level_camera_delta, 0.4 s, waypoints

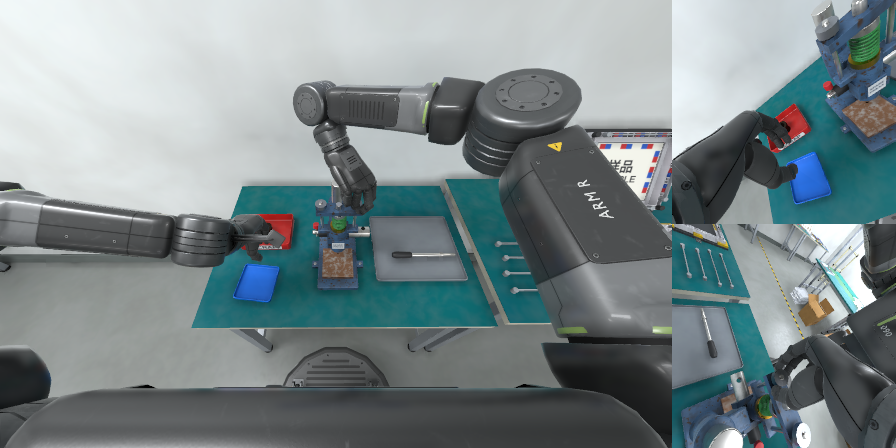R 48 386 360, 1 100 -1, 66 -1 -75, 22, tips 14 27 125, 24 64 126, 6 64 126, -10 40 66, -21 39 60. L -184 472 288, 0 100 0, 1 0 -100, 32, tips 15 -23 124, 24 -70 125, 7 -70 125, -10 -40 66, -21 -39 59. Base. Head 0 52. Camera 1444, 0 79 61, 100 0 0

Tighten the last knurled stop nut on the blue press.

R501500500501563500481t503529490i498488495m500488494r500500497l501500497 L500500500500500500501t500500500i500500500r500500499l500500500 B500500500
